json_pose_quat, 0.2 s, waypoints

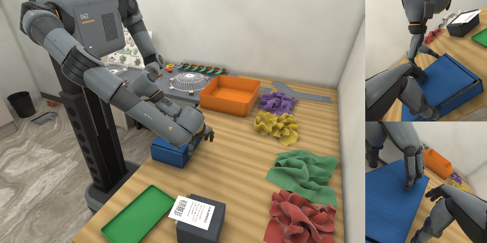R 592 -65 62, -7 0 -100, 1 100 0, 96, tips 17 -13 122, 29 106 123, 6 107 124, -18 107 121. L 465 -45 91, 4 2 -100, -100 -8 -4, 79, tips 16 3 124, 28 -96 125, 6 -90 124, -17 -96 121. Base. Camera 894 -687 639, -42 72 -55, 88 48 -4
{"right": {"position": [0.592, -0.065, 0.062], "rotation": [0.036, -0.005, -0.999, -0.001], "gripper": 0.096, "thumb": [0.017, -0.013, 0.122], "index": [0.029, 0.106, 0.123], "middle": [0.006, 0.107, 0.124], "ring": [-0.018, 0.107, 0.121]}, "left": {"position": [0.465, -0.045, 0.091], "rotation": [0.021, -0.735, 0.678, -0.005], "gripper": 0.079, "thumb": [0.016, 0.003, 0.124], "index": [0.028, -0.096, 0.125], "middle": [0.006, -0.090, 0.124], "ring": [-0.017, -0.096, 0.121]}, "base": [0.000, 0.000, 0.000]}

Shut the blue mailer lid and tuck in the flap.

{"right": {"position": [0.593, -0.065, 0.061], "rotation": [0.035, -0.003, -0.999, 0.001], "index": [0.029, 0.106, 0.124]}, "left": {"position": [0.462, -0.044, 0.082], "rotation": [0.010, -0.736, 0.677, 0.006], "gripper": 0.083, "thumb": [0.017, 0.003, 0.124], "middle": [0.006, -0.098, 0.126]}}
